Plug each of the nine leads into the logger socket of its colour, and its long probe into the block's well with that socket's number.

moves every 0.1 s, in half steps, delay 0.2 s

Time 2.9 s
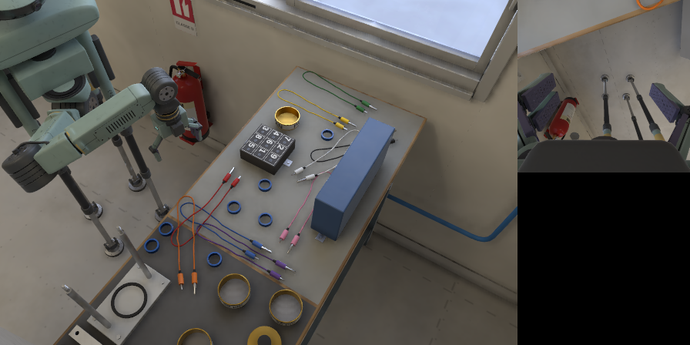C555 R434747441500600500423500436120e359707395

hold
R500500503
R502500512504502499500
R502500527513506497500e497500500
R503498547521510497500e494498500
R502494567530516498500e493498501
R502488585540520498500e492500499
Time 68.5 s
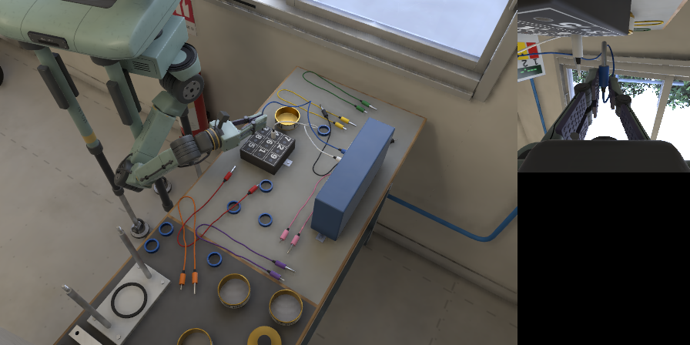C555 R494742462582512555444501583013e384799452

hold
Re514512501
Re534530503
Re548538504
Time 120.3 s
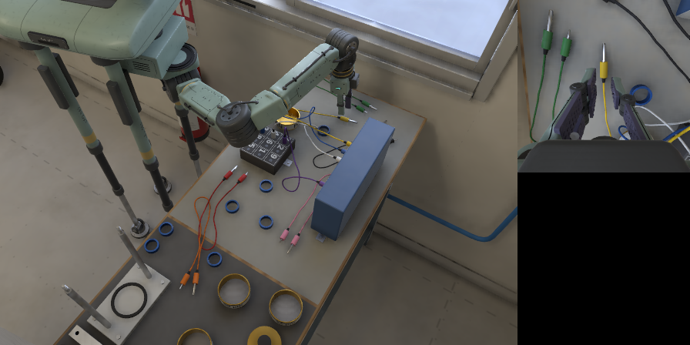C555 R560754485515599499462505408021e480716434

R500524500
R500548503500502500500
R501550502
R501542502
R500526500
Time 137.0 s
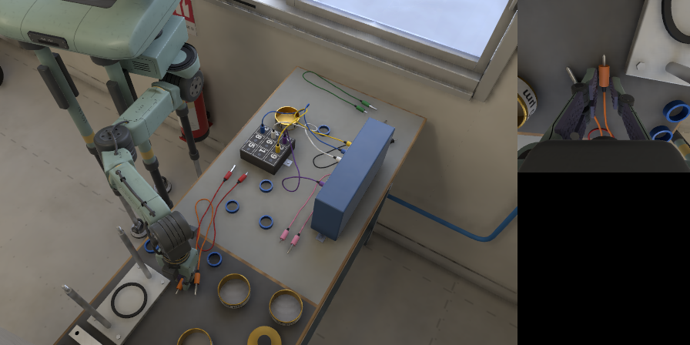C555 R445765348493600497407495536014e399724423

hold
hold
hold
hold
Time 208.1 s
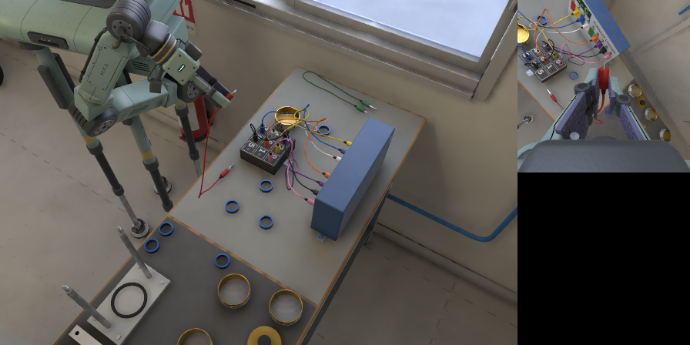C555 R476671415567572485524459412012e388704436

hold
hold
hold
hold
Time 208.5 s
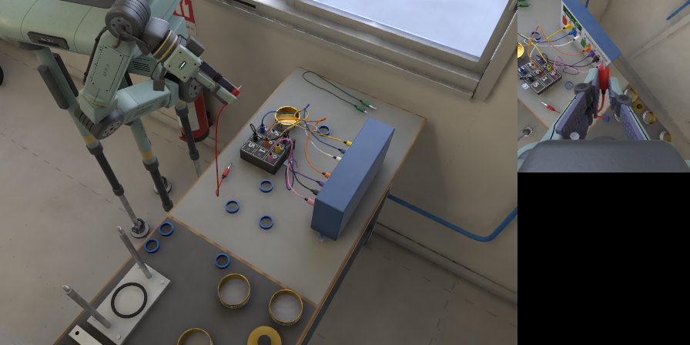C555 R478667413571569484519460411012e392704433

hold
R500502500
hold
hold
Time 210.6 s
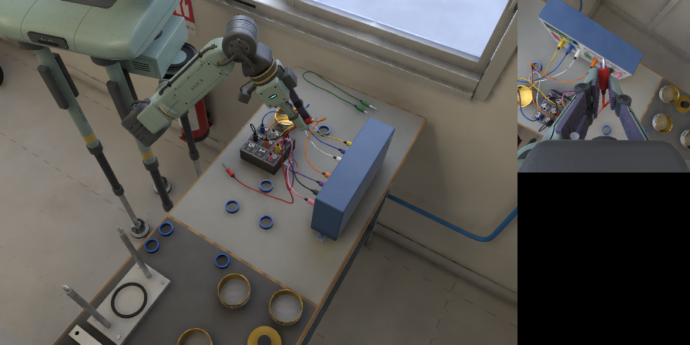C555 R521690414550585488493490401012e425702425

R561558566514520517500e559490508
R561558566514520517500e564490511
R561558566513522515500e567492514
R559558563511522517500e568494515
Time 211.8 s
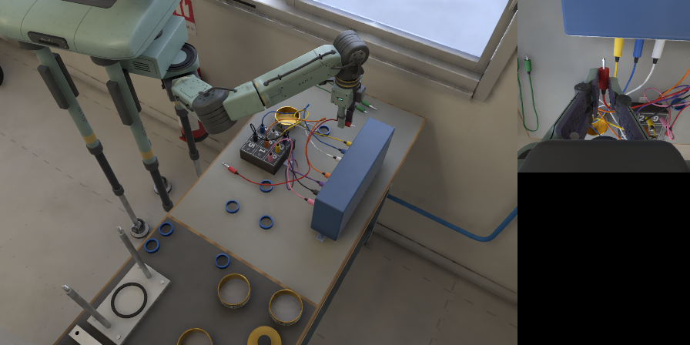C555 R555736453504600499448501415012e467701434

R515530490
hold
R502498499
hold
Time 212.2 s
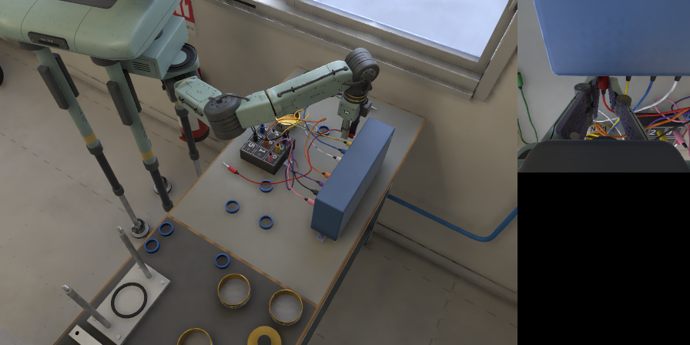C555 R559747453500600500446500416012e473707434

hold
R503498497
R508498494
R512498492
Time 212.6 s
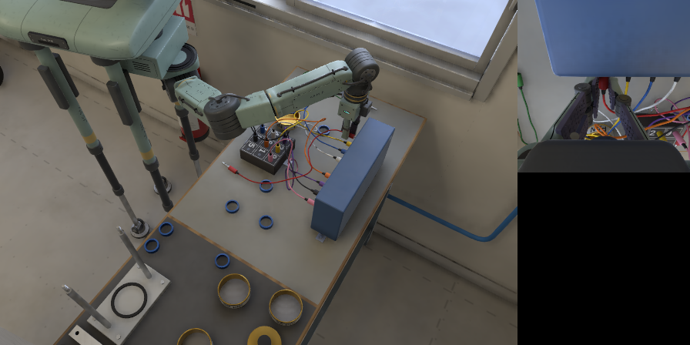C555 R559746453500600499446500416012e473707434

R513500491
R515500490
R518498487497500497500
R520498486
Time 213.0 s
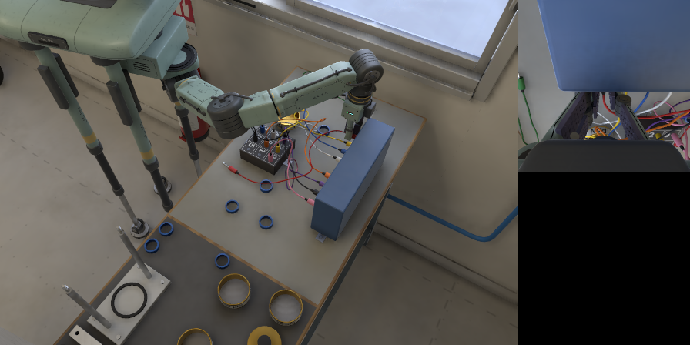C555 R562746451500600500446500416012e476708435

R521498485498500494500
R517498489
hold
R508498494499502496500e494490500
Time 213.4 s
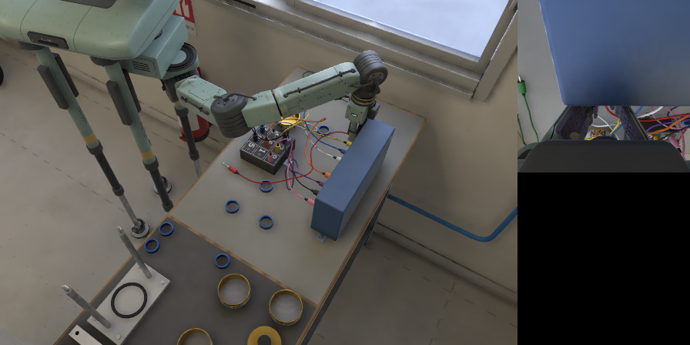C555 R563746450500600500447500415012e478709436

R500498497499502498500
R499498498500502500500
hold
hold
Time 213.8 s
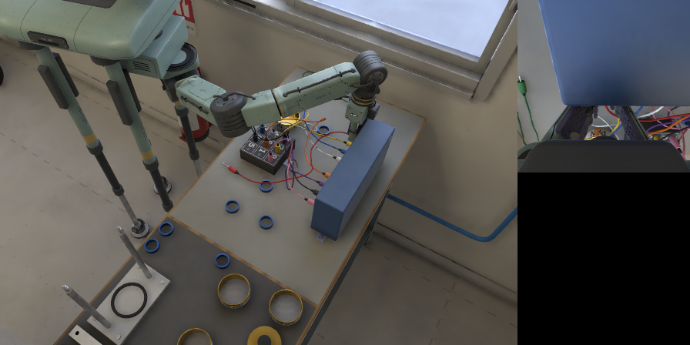C555 R563746450500600500446500416012e477708436

R500498497499502498510
R500498497499502498509
R499500498500500500500
R500500500
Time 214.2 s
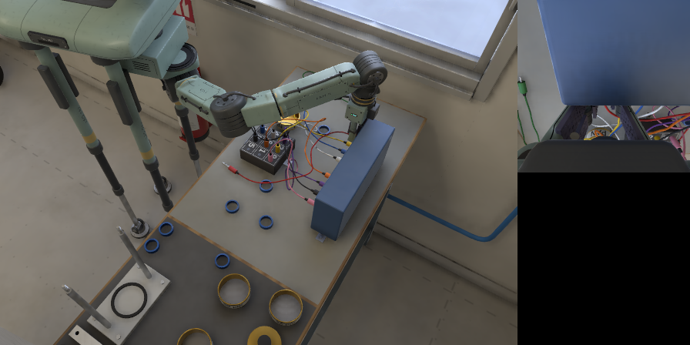C555 R563746450500600500446500416016e477708436

R500486500
R500462500
R491446502499490498500
R477446504500474497500
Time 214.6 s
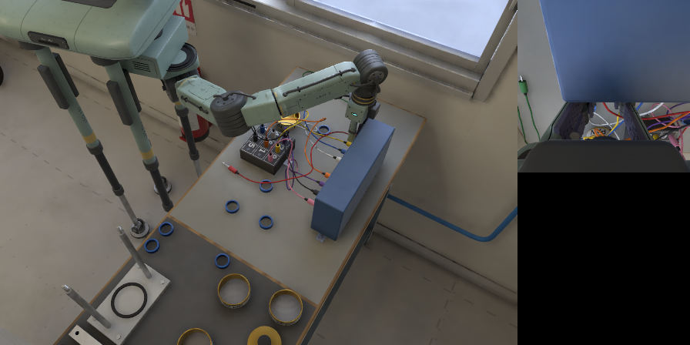C555 R563744450500600500446500416021e477707436

R464452501500462497500e469478492
R459458495497456497500e461480488
R455466491497454497500e460490484
R453476485499454498500e461500478
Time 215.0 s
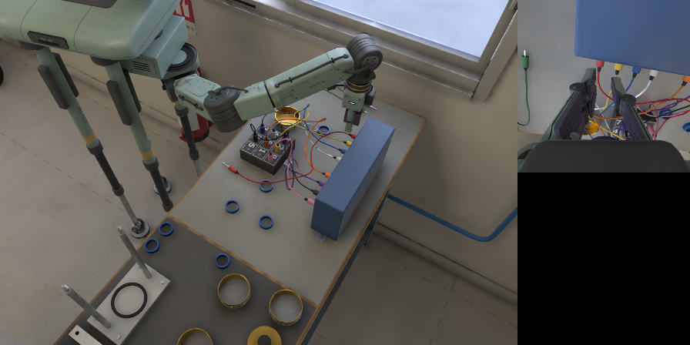C555 R557731450503600499469500405021e472702436

R452484481500454500500e459504477
R449492477500454503500e459508477
R447496474500454503500e462512477
R450498475500454503500e462514477
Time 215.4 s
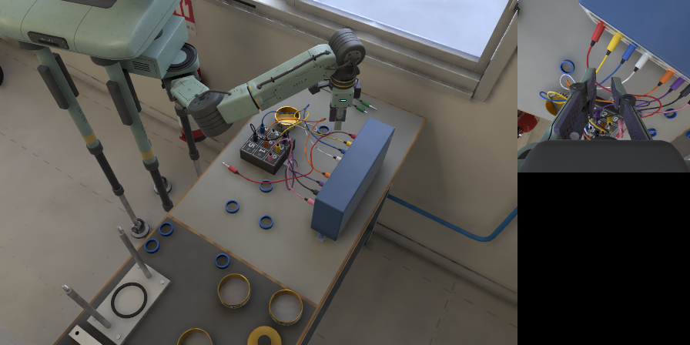C555 R548728446504600499499499400021e465702432

R451498473500454503500e465514480
R451500473500454503500e463514481
R448500473500454503500e456506485
R448498473500454503500e450492490
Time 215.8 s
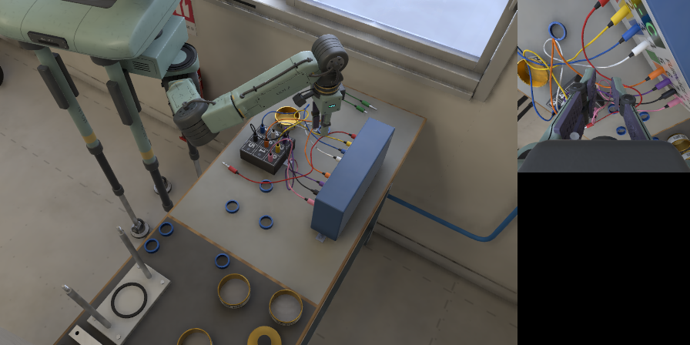C555 R536727441503600500533499406021e456705427

R448498473500454503500e451496492
R451498473500456503500e454494495
R451500473500454503500e451492497
R450498475500454503500e452496496
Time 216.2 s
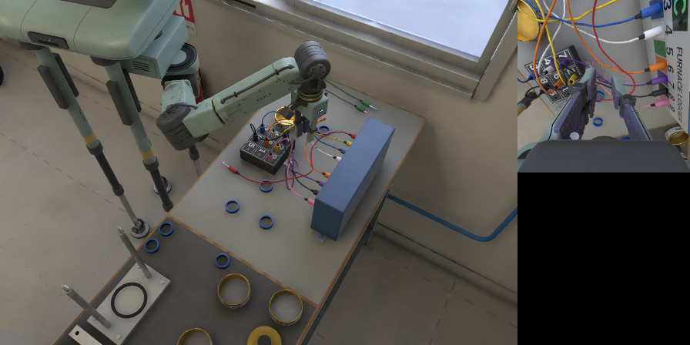C555 R525727435501600500564499423021e445705424

R447498474501452502500e449494499
R451498473501454502500e453498498
R448500476501454504500e461510494
R448504482501454504500e459512495
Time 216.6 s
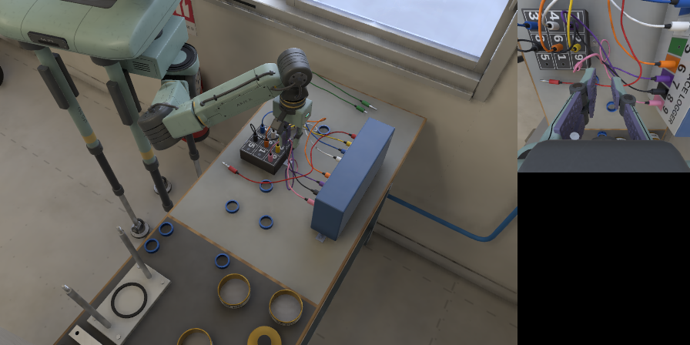C555 R513726428500600500589500453021e431704423

R446510486503454503500e453508501
R445512491503454503500e450504503
R446516499504454505500e453504503
R450520506502456506500e456506504
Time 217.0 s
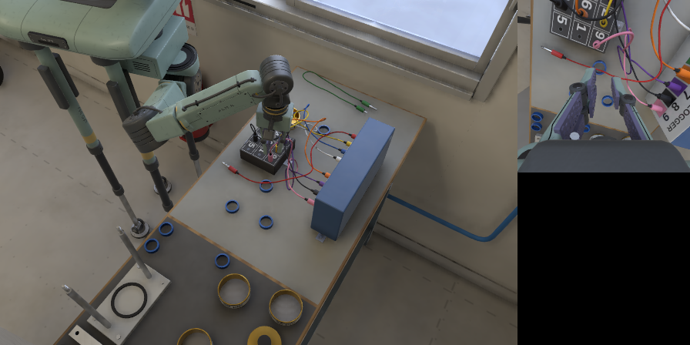C555 R502728425498600501598502482021e424706423

R449524512504454507500e457506505
R449524514505454506500e457510505
R452526515507454505500e460512505
R453528516507454505500e460512505
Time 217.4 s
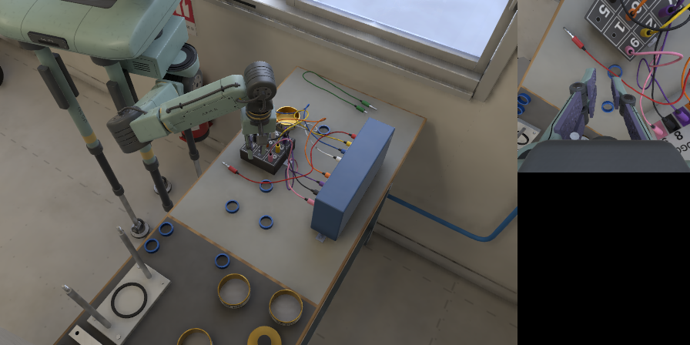C555 R490733427493600502598507521021e411708424

R456528516507456505500e458506509
R456532516505454503500e452496517
R465538514507454502500e456490522
R478546511507454502500e464488520
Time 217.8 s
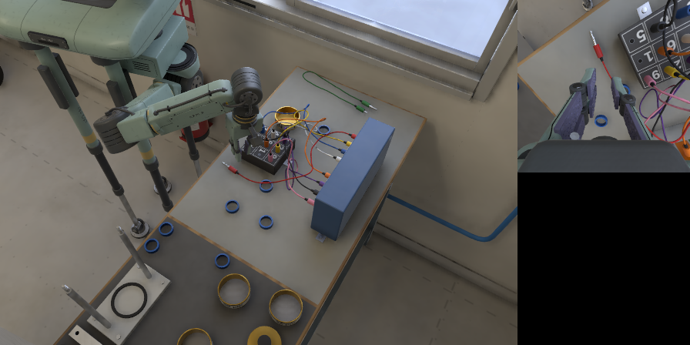C555 R481739430489599503586508550021e404710425

R491554508506464500500e479498510
R497558505503476500500e487516498
R500546503503486500500e496522493
R501522502
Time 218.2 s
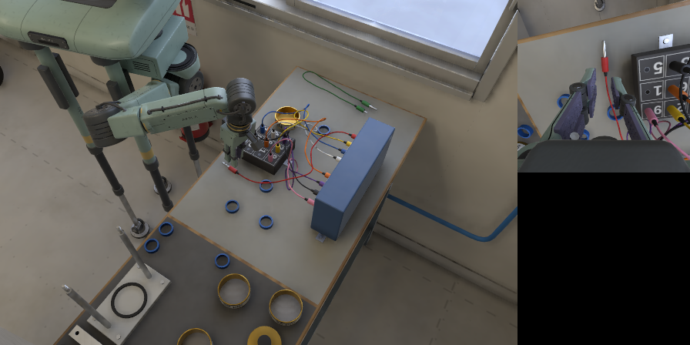C555 R477749433488599503568506573021e396708429

hold
hold
hold
hold
R500524500
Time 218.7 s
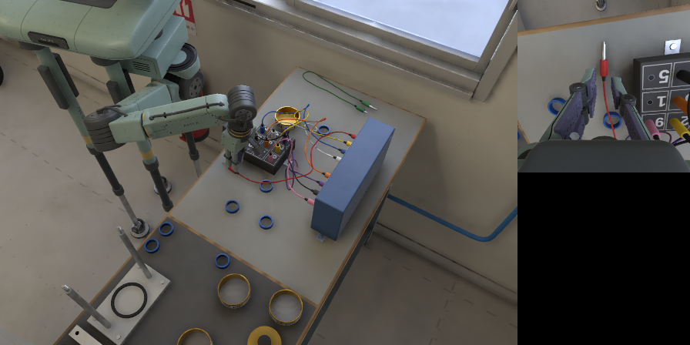C555 R477754433487599504564505576021e396711428

R498546501500498500500
R498550501e492524494
R499542498e495516497
R499526498
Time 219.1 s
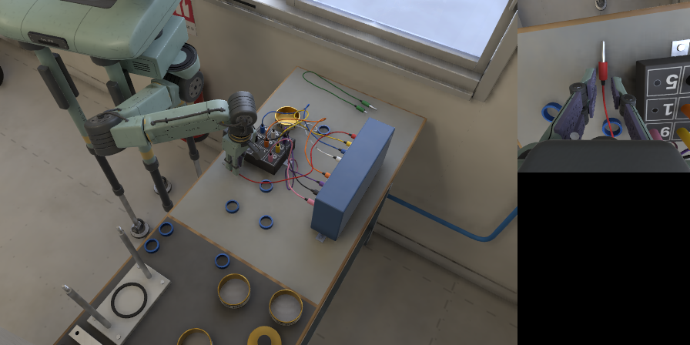C555 R477760433487599504564505577021e395714427

R499512498
hold
hold
R500502500500500500479
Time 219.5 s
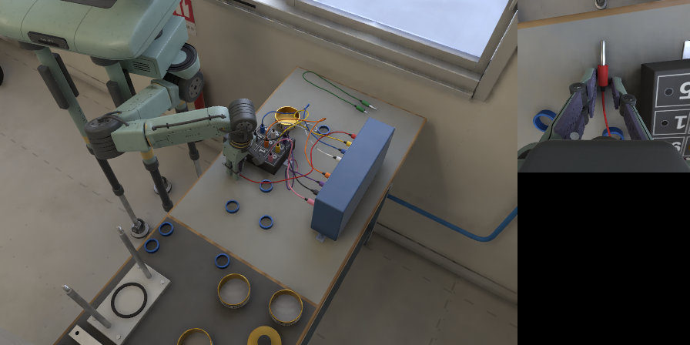C555 R476765433487599504564505577021e395717426

hold
hold
hold
hold
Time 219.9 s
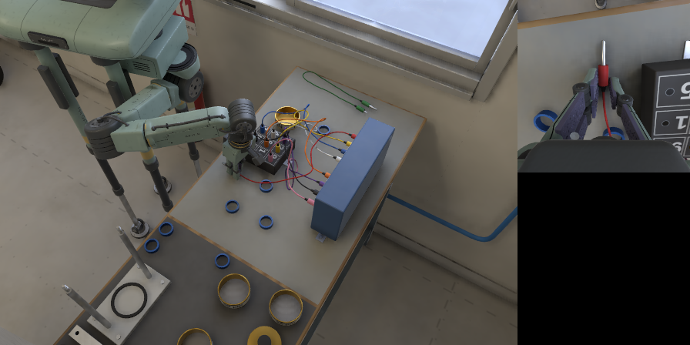C555 R476765433488599504564505577014e394717426

hold
hold
hold
hold
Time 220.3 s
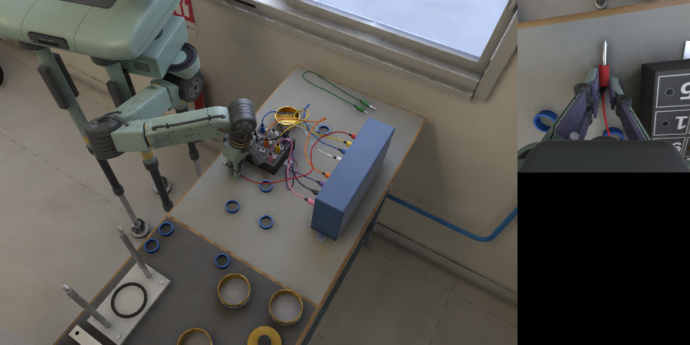C555 R476765433487599504564505577013e395717426

hold
Re502510496
Re504528489
Re508540485
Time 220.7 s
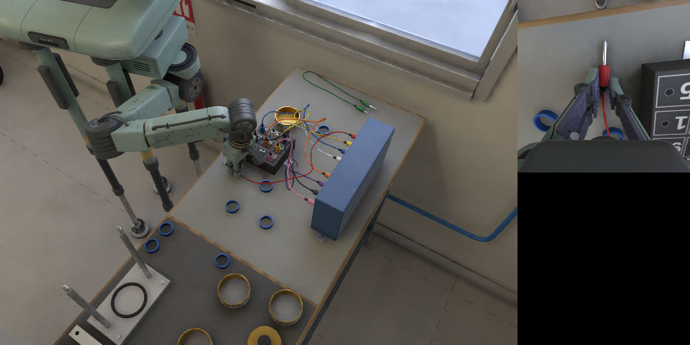C555 R476765433487599504564505577013e395717426

R500500500e508542485
R497474503e503494500
R495442507500502500500e491432523
R498430504500526494500e482422534
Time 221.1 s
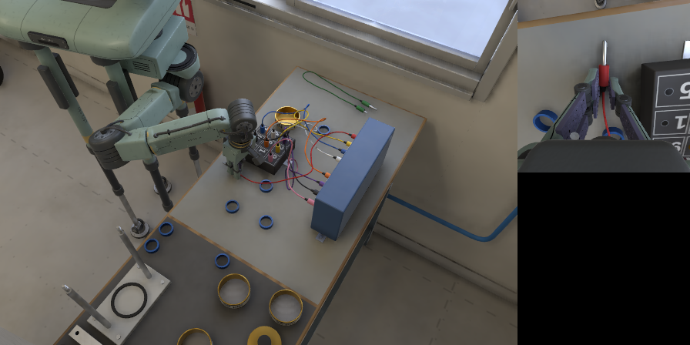C555 R476765433488599504564505577013e396724424

R504436502504554489500e475448532
R509446495507570486500e474464528
R512446492508574488500e478476521
R513446491511574488500
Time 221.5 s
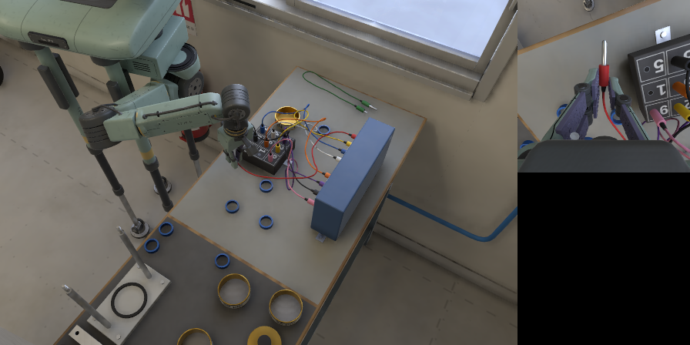C555 R476751434494600508582500557013e393711430

R515448490512572490500e491502505
R517450489515570493500e496502501
R517450489519570494500e497496503
R517448489522572495500e498500501
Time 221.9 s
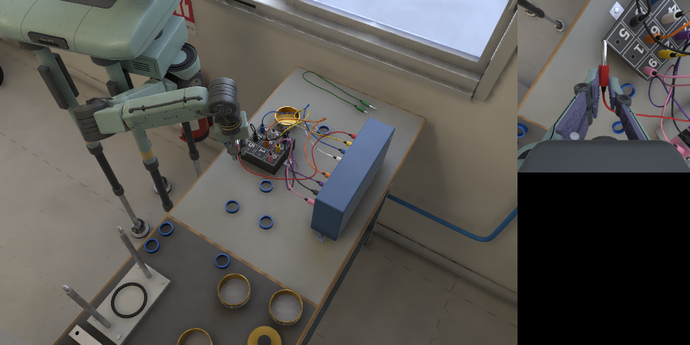C555 R480739431509598515599490504013e389708433

R518448487525572495500e500502500
R524452488526570496500e506502495
R529452488528570499500
R532456488531568500500e513498494
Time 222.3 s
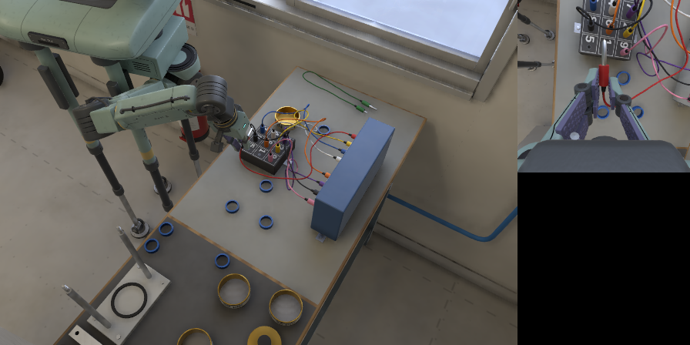C555 R483727429524594523587490451013e389708433

R535458489534568500500e518518482
R539462490537566500500e523516481
R543466489538562502500e524514482
R545468491541562505500e527518479
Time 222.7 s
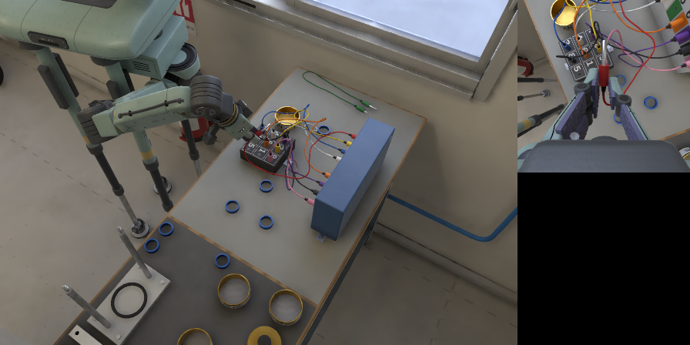C555 R491718426537588530551508415013e392708431

R546470490544562505500e526516481
R549470490545560506500e528518481
R548472491546556508500e525520484
R550474494549556508500e524518485
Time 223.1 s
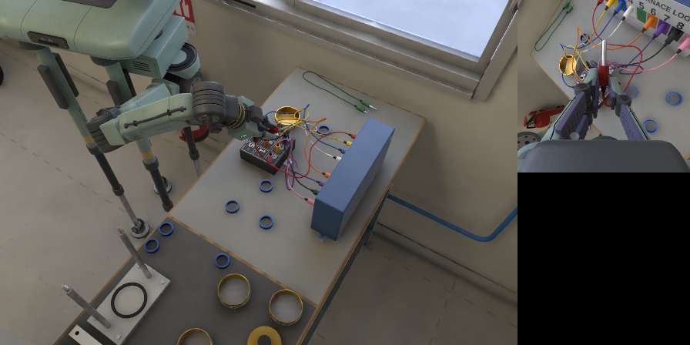C555 R502710424551577537503542409013e399712426

R553476497552556508500e522518486
R552484506555552509500e520524486
R550494518556550510500
R537508529559548510500e488530495
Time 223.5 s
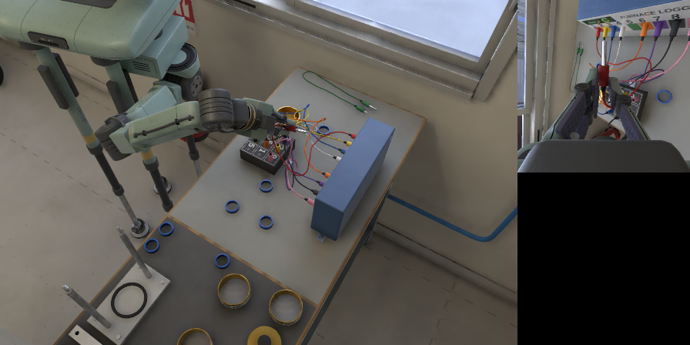C555 R513705424562566542467571437013e405716423

R518520537559544510500e471546496
R494528536563542512500e449552504
R471526530561538513500e440564509
R456520522563536515500e435566516
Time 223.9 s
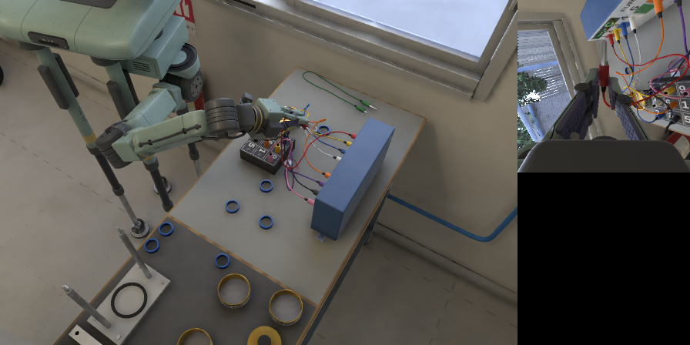C555 R518708431572552546447584489013e399724423

R449518514565534515500e442572518
R447516511568530515500e449578520
R446514507568528515500
R446510507570524517500e461580525
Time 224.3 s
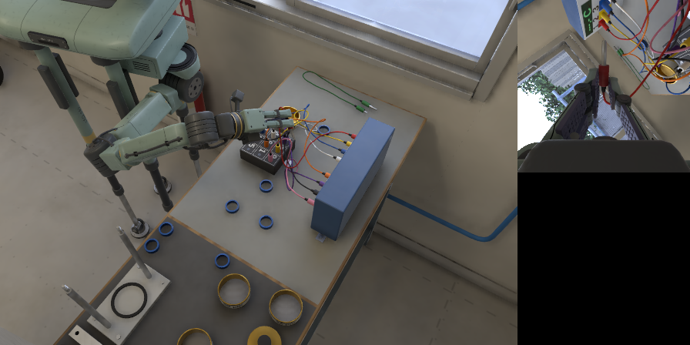C555 R508712434580537548442570542013e386739426

R446510507570520517500e475596524
R447516506571518516500e476598531
R447520506571516516500e467584541
R448536507556512513500e463572550
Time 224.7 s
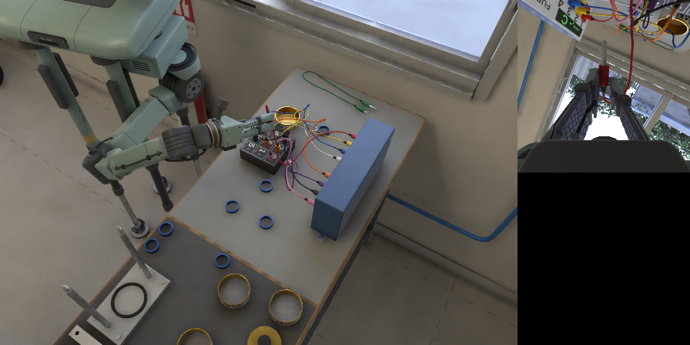C555 R496715436585521549447530579013e378758433

R448558507537506510500e480592551
R465582506518502506500e516622544
R491598505504500502500e548632538
R518592511e550604531
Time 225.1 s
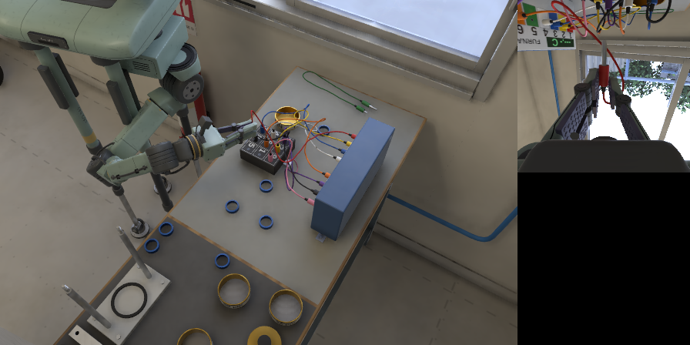C555 R486724437587511548451502587013e373772442

R535568520
R529536515
hold
R500500500
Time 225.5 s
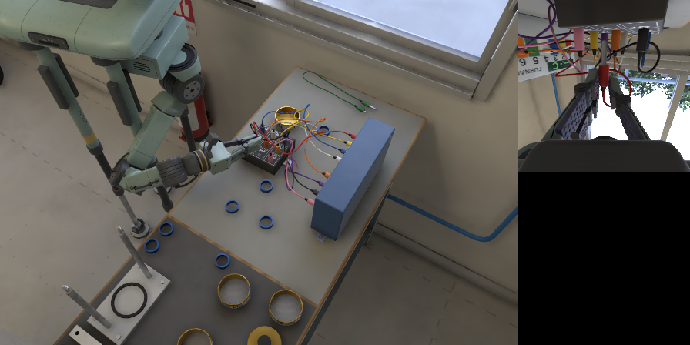C555 R490741440586511549451501587013e382795449

hold
hold
hold
hold
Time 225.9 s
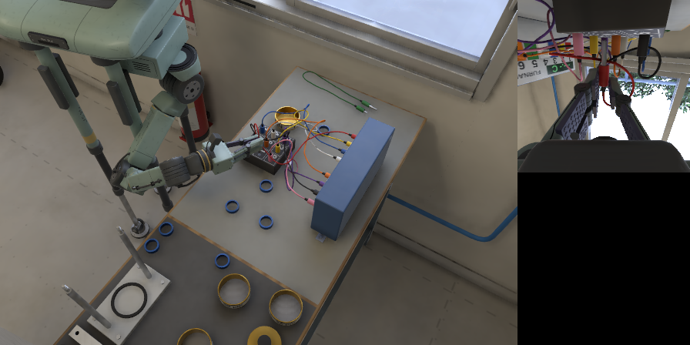C555 R491742440587512549451501587013e383795449

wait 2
R502506499
R502512499
R500516500
R500518500
R500526500500500503500
R500534500e513524518
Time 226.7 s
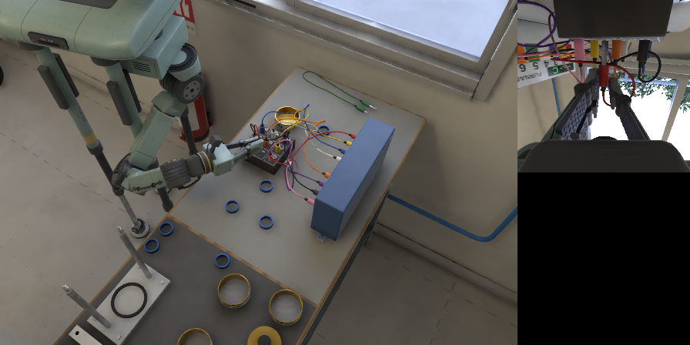C555 R491744440587512549451501587013e383798451

R500538500497500503500e517530520
R501540502497500505500e518530518
R503534500e513520510
hold
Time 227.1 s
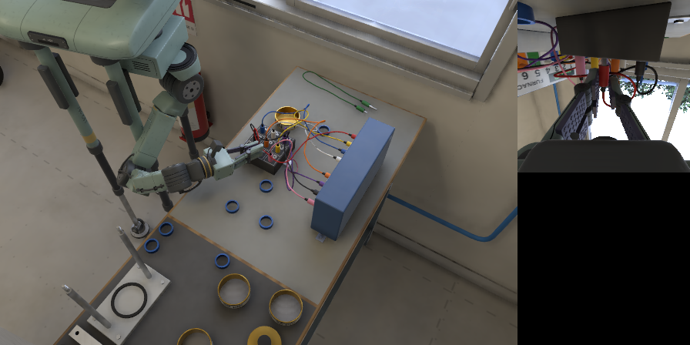C555 R491750440587512548451502587013e387804455

R503508500500498503500
R503500500
R501498502501498502500
R500498500
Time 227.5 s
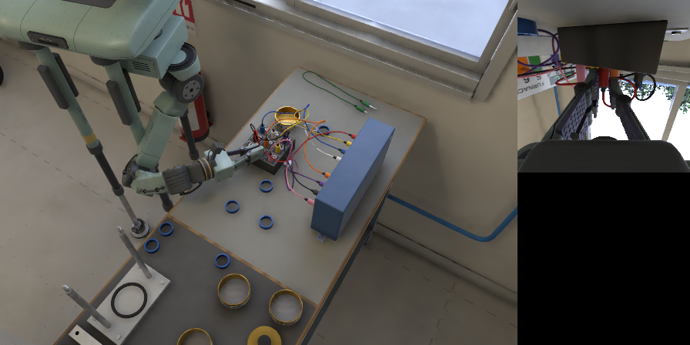C555 R491752440587511548451502587013e388805455

R500498500500500500500
hold
R500498500500500500510
R500498500502500499508
